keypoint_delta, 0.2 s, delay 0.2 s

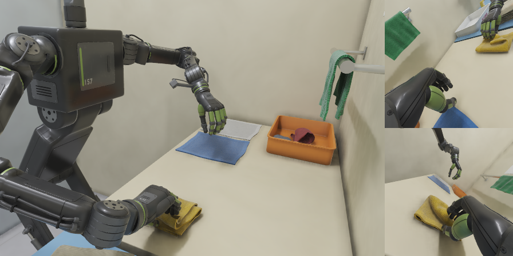R -59 441 571, 23 86 46, 38 -51 77, 23, tips 15 28 125, 21 67 125, 4 66 125, -13 65 122, -28 65 109. L 77 339 925, 10 98 -15, -51 18 84, 24, tips 15 -27 125, 21 -67 125, 4 -66 126, -12 -67 122, -28 -69 109. Base. Camera 1293, 2 34 94, 100 -5 0

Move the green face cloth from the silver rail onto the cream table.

R498500496502497503498502496t500500500i500499500m500499500r500501500l500502500 L500500500498501504502499497t500501500i500500500l500500500 B500500500
